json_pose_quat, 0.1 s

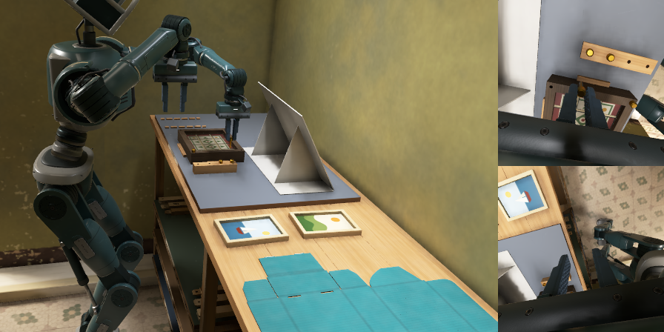R 290 -319 1187, -1 1 -100, -99 -14 0, 35. L 495 20 987, -1 -1 -100, -98 -18 1, 13. Base. Camera 277 -1673 1590, 16 91 -38, 99 -13 8
{"right": {"position": [0.290, -0.319, 1.187], "rotation": [0.001, -0.756, 0.654, 0.004], "gripper": 0.035}, "left": {"position": [0.495, 0.020, 0.987], "rotation": [0.005, 0.768, -0.640, -0.001], "gripper": 0.013}, "base": [0.000, 0.000, 0.000]}

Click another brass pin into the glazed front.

{"left": {"position": [0.528, 0.048, 0.982], "rotation": [0.003, 0.768, -0.641, 0.000], "gripper": 0.000}}
